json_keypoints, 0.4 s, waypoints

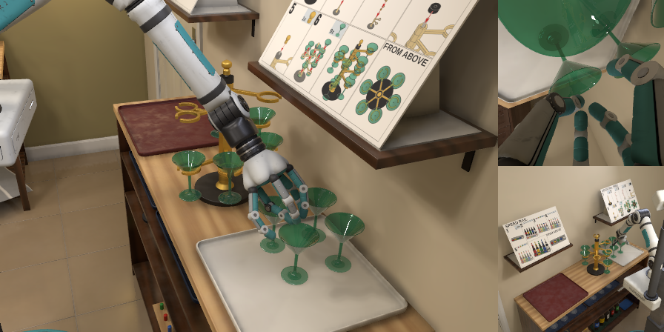R 711 -271 1013, 44 -53 -72, 46 -56 69, 13, tips 0 -6 146, 58 -18 147, 11 15 147, -11 15 147, -58 -19 147. Base. Camera 417 -1045 1587, 21 85 -49, 97 -23 4
{"arm": {"points": [657.3, -207.3, 1100.0, 702.9, -261.7, 1001.8, 718.2, -280.1, 1024.7], "thumb": [0.0, -6.5, 145.9], "index": [58.2, -18.5, 147.2], "middle": [10.7, 15.4, 147.0], "ring": [-10.9, 15.0, 146.9], "little": [-58.4, -18.9, 146.6]}, "base": [0.0, 0.0, 0.000]}

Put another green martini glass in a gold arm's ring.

{"arm": {"points": [659.4, -205.9, 1099.8, 705.2, -260.2, 1001.7, 720.6, -278.7, 1024.8], "thumb": [0.0, -6.3, 145.8], "index": [57.9, -18.3, 147.4], "middle": [11.3, 16.0, 147.5], "ring": [-11.5, 15.6, 147.4], "little": [-57.8, -18.7, 146.8]}, "base": [0.2, 0.0, 0.000]}
